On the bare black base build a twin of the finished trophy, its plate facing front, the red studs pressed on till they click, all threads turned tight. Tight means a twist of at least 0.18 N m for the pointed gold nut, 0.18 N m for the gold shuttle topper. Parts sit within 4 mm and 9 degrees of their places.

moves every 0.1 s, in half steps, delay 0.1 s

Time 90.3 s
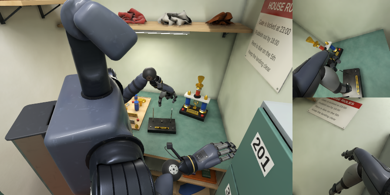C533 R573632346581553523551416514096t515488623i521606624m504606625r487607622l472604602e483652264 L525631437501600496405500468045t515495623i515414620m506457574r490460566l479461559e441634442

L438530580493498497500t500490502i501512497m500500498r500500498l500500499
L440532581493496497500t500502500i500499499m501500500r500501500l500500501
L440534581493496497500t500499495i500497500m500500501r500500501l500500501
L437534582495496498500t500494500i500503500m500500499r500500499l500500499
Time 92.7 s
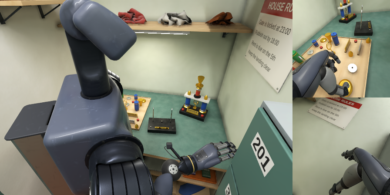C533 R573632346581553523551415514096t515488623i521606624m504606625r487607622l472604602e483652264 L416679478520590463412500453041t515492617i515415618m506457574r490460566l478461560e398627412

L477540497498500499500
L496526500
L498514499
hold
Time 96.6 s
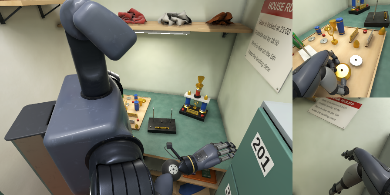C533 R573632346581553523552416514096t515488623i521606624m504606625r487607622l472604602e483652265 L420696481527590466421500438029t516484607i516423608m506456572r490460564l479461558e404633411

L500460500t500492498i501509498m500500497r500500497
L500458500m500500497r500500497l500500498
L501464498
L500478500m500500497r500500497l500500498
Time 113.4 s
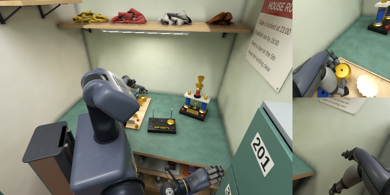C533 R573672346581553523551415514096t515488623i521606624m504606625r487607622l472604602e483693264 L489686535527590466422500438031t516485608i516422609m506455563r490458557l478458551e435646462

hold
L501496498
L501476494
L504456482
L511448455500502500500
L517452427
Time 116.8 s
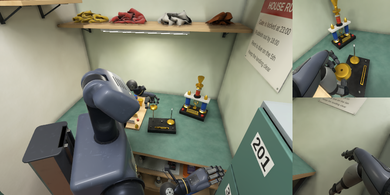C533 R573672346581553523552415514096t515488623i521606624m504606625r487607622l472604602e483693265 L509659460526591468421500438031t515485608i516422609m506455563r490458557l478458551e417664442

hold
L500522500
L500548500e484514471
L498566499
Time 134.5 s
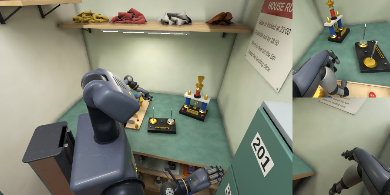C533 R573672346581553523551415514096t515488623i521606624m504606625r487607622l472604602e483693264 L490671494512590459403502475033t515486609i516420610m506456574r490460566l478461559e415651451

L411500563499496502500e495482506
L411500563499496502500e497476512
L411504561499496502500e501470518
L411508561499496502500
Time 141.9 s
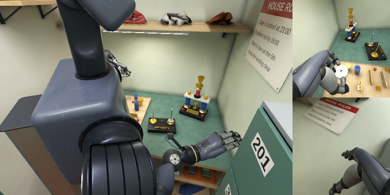C533 R573616346581553523551415514096t515488623i521606624m504606625r487607622l472604602e483637265 L453629520513590459405500469022t517480607i517428608m507456566r490459559l479459553e418586457

R500490500 L498490499
Lt499497499i501505499
hold
hold
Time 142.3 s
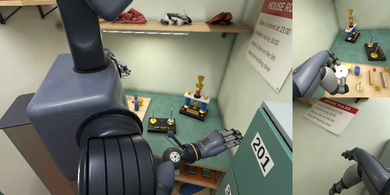C533 R573615346581553523552416514096t515488623i521606624m504606625r487607622l472604602e483635265 L453628520513590459405500469022t516480607i517429608m507456566r490458559l479459553e418585457

hold
L517506481500496500500
L538512460500492500500
L555518441500488500500t500496499
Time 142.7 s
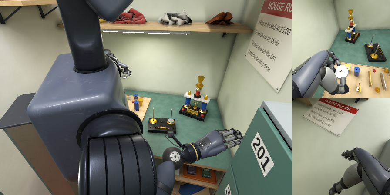C533 R573615346581553523552416514096t515488623i521606624m504606625r487607622l472604602e483635265 L457630516514590459406500467022t516480607i517429608m507456566r490458559l479459553e415590453

L567520429501486498500
L572524423501486498500i501506498r500500499e470556434
R501500498 L573526421501486498500t500495498m500499499r500499498l500500499
L573526421499486497500t500494498i501507497m500499498
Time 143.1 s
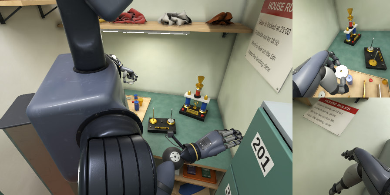C533 R573615346581553523552415514096t515488623i521606624m504606625r487607622l472604602e483635265 L472635500518591462410500457022t516480607i517429608m507456565r490458558l479459553e409602439

L574526422499486497500t500493498i501508497m500499498r500499498
L574526423501486498500t500492498l500499499
L574526423501486498500t500493498m500500499
L574526422501486498500t500495498i501505498
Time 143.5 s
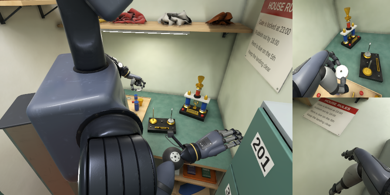C533 R573615346581553523552415514096t515488623i521606624m504606625r487607622l472604602e483635265 L488641483523590464415501448023t516480607i517429608m507455563r490457556l478458551e408611428

L572528423501486498500t500496498
L568534427501486498500m500500501r500500501l501501501
L560538435501488498500t500497499m500501502r500501501
L538540458i500505498r500501501l501501502
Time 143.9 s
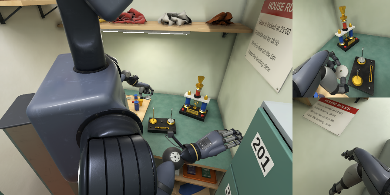C533 R573615346581553523552416514096t515488623i521606624m504606625r487607622l472604602e483635265 L503648468527590467420502440022t517479607i517429608m507455564r490458557l479459552e410618419

L517540481500496500500m500500502r500500501
L507530494
L501516498
hold
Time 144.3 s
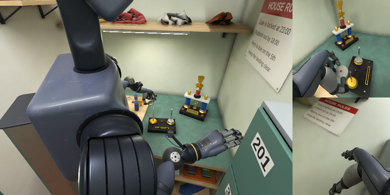C533 R573615346581553523552416514096t515488623i521606624m504606625r487607622l472604602e483635265 L506654465528590468422502438022t517480607i517429608m507455566r490458558l479459553e412620416

hold
hold
L509502489
L519506478
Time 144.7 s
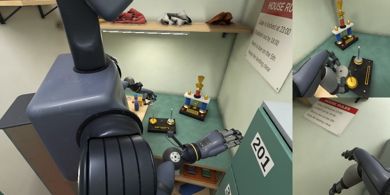C533 R573615346581553523551415514096t515488623i521606624m504606625r487607622l472604602e483635265 L506655464528590468421502438022t517480607i517429608m507455566r490458558l479459553e412621415

L522508475498500499500
L519508478
L510510487
L502512495
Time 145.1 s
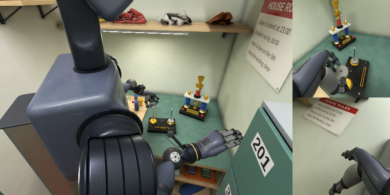C533 R574615346581553523552416514096t515488623i521606624m504606625r487607622l472604602e483635265 L510657460528590467421502438022t517480607i517429608m507455566r490458558l479459553e414622413

L500512500
L500510500
L500504500499500502500
hold
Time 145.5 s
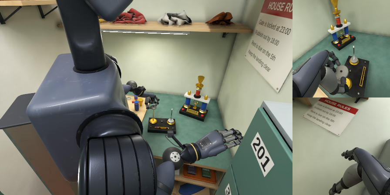C533 R573615346581553523551415514096t515488623i521606624m504606625r487607622l472604602e483635265 L510659460528590467421501438022t517480607i517429608m507455566r490458558l479459553e414623413

hold
hold
L500528500
L500556500
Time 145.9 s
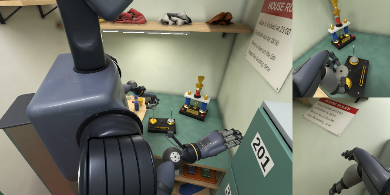C533 R573615346581553523551415514096t515488623i521606624m504606625r487607622l472604602e483635265 L510661460528590467421501438022t517480607i517429608m507455566r490458558l479459553e415623413

L500576500
L500584500t500496498
L501582498
L500572500m500500499
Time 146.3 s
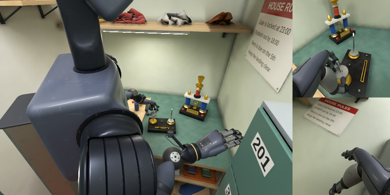C533 R573615346581553523552416514096t515488623i521606624m504606625r487607622l472604602e483635265 L510678460528590466421501438022t517480607i517429608m507455566r490458558l479459553e418625410

L500552500t500495498i501506498m500500498r500500499l500499499
L500532500r500500498
L500522500t500497499i501505499
L500516500r499500500
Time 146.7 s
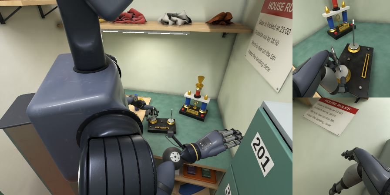C533 R573615346581553523552415514096t515488623i521606624m504606625r487607622l472604602e483635265 L510687460528590466421501438022t517479607i517429608m507455564r490458557l478458552e420627410

L500510500t499497499m500500501r500500501l500501501
hold
Lt499496499
Li501506498l501500499
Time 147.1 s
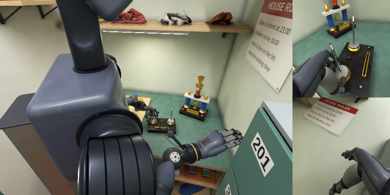C533 R573615346581553523551415514096t515488623i521606624m504606625r487607622l472604602e483635265 L510688460528590467421501438022t517479607i517429608m507455565r490458558l479459552e420627410

Lt500496499i501505498m500500499r500500499
Lt500499500i500502500m500500499l500499500
L501500498t500501500i500499500m500500501r500500501l499500501
Lt500502500i500498500m500500501r500500501
Lt498504500i499496500
Lt499505501i499494500
Lt499505502i499493502m500501504r500500502l501501502
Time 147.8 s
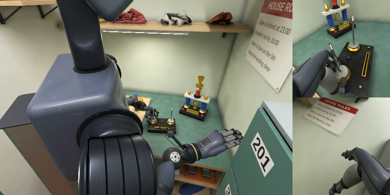C533 R574615346581553523552416514096t515488623i521606624m504606625r487607622l472604602e483635265 L510688459528590467421501438027t516482607i517426608m507455565r490458558l477459553e420627410

Li499496501m500500506l501501503
Lt500501501m500500506r500503504
Lm500500505r500502504
L500498500r500501505l500500502
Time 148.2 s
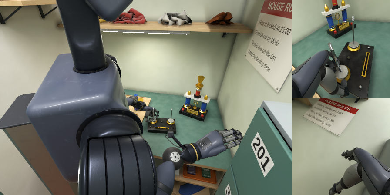C533 R573615346581553523551415514096t515488623i521606624m504606625r487607622l472604602e483635265 L510688459528590467421501438033t516486609i516421609m507456572r490460562l478460556e420627410

hold
Ll500500502
hold
L500494500
L500478500l501500501
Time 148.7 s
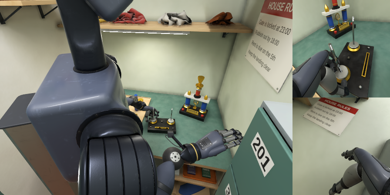C533 R573615346581553523551415514096t515488623i521606624m504606625r487607622l472604602e483635265 L510688459528590467421501438033t516486609i515421609m507456574r490460566l478460558e420627410

L500460500
L498454499
L498460499l500501501e492496499
L500476500
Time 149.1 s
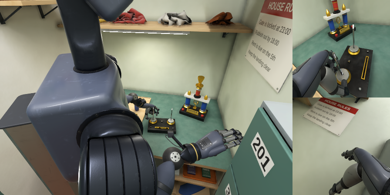C533 R573615346581553523551415514096t515488623i521606624m504606625r487607622l472604602e483635265 L510679459528590467421501438033t516486609i515421609m507456574r490460566l479460559e418626410

hold
hold
hold
Lt500500501i500499502m500500501
Lt501504507i501493509m499500512
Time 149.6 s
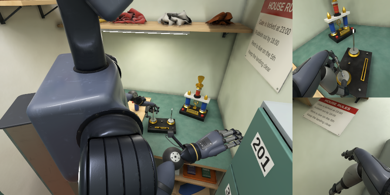C533 R574615346581553523552416514096t515488623i521606624m504606625r487607622l472604602e483635265 L510678460528590467421501438033t516486609i515421609m507456574r490460566l479461560e418626410

Lt502512513i502484514m498491532
Lt499521513i506477511m499462546
Lt499520506i505486505m501441535
Li506496501m502457516
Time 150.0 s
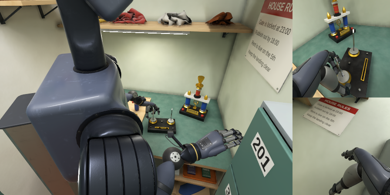C533 R574615346581553523552415514096t515488623i521606624m504606625r487607622l472604602e483635265 L510678460528590467421501438074t516504625i519397625m504433619r490460566l479461560e418626410

Lt499505499i503498500m501476501
Lm500490499
hold
hold
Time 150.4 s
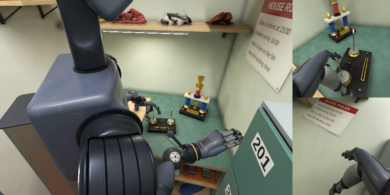C533 R573615346581553523551415514096t515488623i521606624m504606625r487607622l472604602e483635265 L510678460528590467421501438096t515512623i523394624m506396625r490460566l479461560e418626410

L496474505502496501500t500493501i500511501m500511500
L489452515501492503500t500484501i500515501m500513500
L478458534501480507500t500485501i500513500m500513500
L466478553501470512500t500488500i500511500m500512500
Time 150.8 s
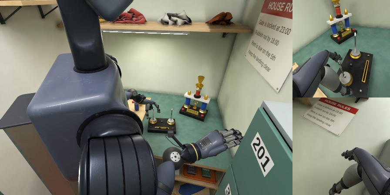C533 R574615346581553523551415514096t515488623i521606624m504606625r487607622l472604602e483635265 L508671462528591469425500434078t515500624i523407625m506406625r490460566l479461560e416625410

L462490560501466512500t500488500i500512500m500512500
L462496562501464512500t500487500i500512500m500512500
L460498561503464512500t500489500i500512500m500512500
L459498563502464514500t500490500i500512500m500512500
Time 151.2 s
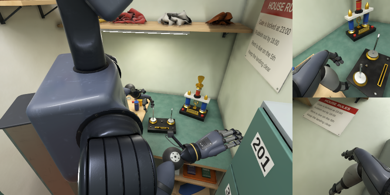C533 R573615346581553523551415514096t515488623i521606624m504606625r487607622l472604602e483635265 L500669475527593477444495417048t515485625i523422625m506421625r490460566l479461560e417625410

L462496562502464514500t500491500i500505500m500505500
L462496562503464512500t500497500i500504500m500505500
L461496564503464512500t500497500
L461496564502464514500t500497499i500503499l500500499
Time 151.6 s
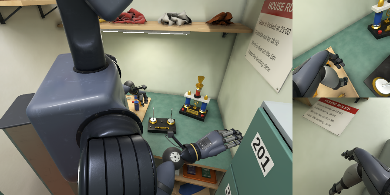C533 R573615346581553523551415514096t515488623i521606624m504606625r487607622l472604602e483635265 L491669489523596485469493405031t515477625i523431625m506431625r490460566l479461560e422627412

L462496562502464514500t500498500i500501500
L462498562502462514500
L462498562504464515500
L463496562504464515500
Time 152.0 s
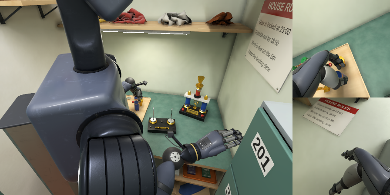C533 R573615346581553523551415514096t515488623i521606624m504606625r487607622l472604602e483635264 L482668503517598492498492400027t515474624i523432625m506432625r490460566l478461559e429628417

L462496562503464512500
L461496564503464512500
L461500564502464514500
L463506562502464514500
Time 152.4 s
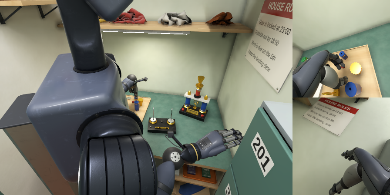C533 R573615346581553523551415514096t515488623i521606624m504606625r487607622l472604602e483635264 L473668517508600497525495403027t515474625i523432625m506432625r490460566l478461559e437627426

L468534556503468512500
L475560546502474510500
L484562526501484507500
L493548510
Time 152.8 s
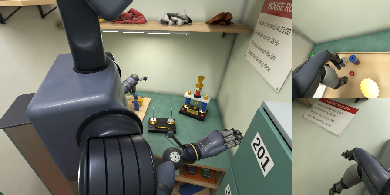C533 R574615346581553523552416514096t515488623i521606624m504606625r487607622l472604602e483635264 L466676528501600499546499411027t515474625i523432625m506432625r490460566l478461559e445625433

L499530502
L500514500502500501500
L501506498
hold
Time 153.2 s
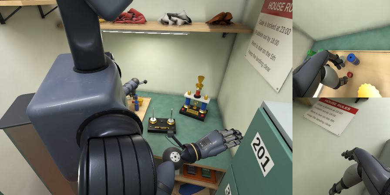C533 R573615346581553523551415514096t515488623i521606624m504606625r487607622l472604602e483635264 L466682529500600500547500412027t515474625i523432625m506432625r490460566l478461559e446625433

hold
hold
L498518499
L498538499
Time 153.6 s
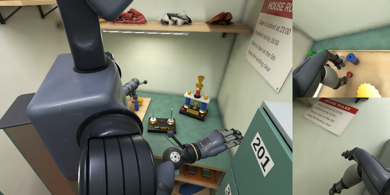C533 R573615346581553523551415514096t515488623i521606624m504606625r487607622l472604602e483635265 L466684529500600500547500412027t515474625i523432625m506432625r490460566l478461559e446625433

L500542500
L502536501
L502530501
L500522500
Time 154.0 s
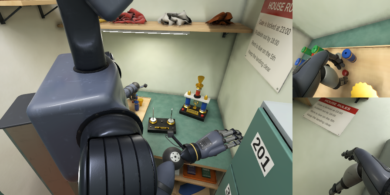C533 R574615346581553523552416514096t515488623i521606624m504606625r487607622l472604602e483635265 L466692529500600500547500412027t515474625i523432625m506432625r490460566l478461559e449624434

hold
L500502500
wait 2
Lt500495500i500504500m500504500
Li500505500
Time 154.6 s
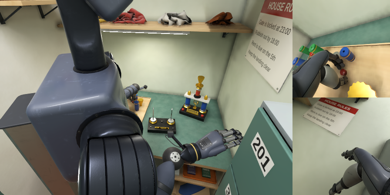C533 R573615346581553523551415514096t515488623i521606624m504606625r487607622l472604602e483635265 L466694529500600500547500412027t515474625i523433625m506432625r490460566l478461559e449624434

Lt500495500i500505500m500505500
Lt500495500i500505500m500505500
Lt500495500i500505500m500505500
Lt500499500i500506500m500505500
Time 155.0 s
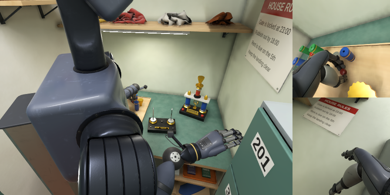C533 R573615346581553523551415514096t515488623i521606624m504606625r487607622l472604602e483635265 L466693529500600500547500412015t515469625i523439626m506438625r490460566l478461559e449624434

Lt500496498i500502499m500501499
Lt501490497i499503498m500503498r500500498l501499499
Lt502483495i499505498m500505498r500500497l501500497
Li499507498m500506497r500500497l501500497
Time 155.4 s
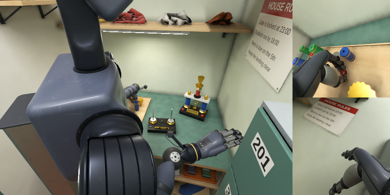C533 R573615346581553523551415514096t515488623i521606624m504606625r487607622l472604602e483635265 L466694529500600500547500412013t515468624i524440625m506439625r490460565l479461558e449624434

L500498500m500507497r500500497
L500492500r500500497l500500498
L500484500r500500497l500500498
L500470500r500500497l500499498
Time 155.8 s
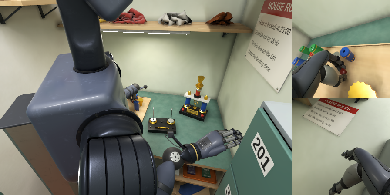C533 R574615346581553523552415514096t515488623i521606624m504606625r487607622l472604602e483635265 L466692529500600500547500412012t515467624i524440626m506439625r490460561l479461555e449624434

L500460500
L500460500r500499497l500499498
L501466498
L500478500
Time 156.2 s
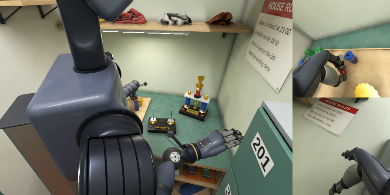C533 R573615346581553523551415514096t515488623i521606624m504606625r487607622l472604602e483635265 L466685529500600500547500412012t515467624i524440626m506439625r491460558l479460553e447625433

L500488500r499499499l500499499
hold
hold
Li498508497r500498499
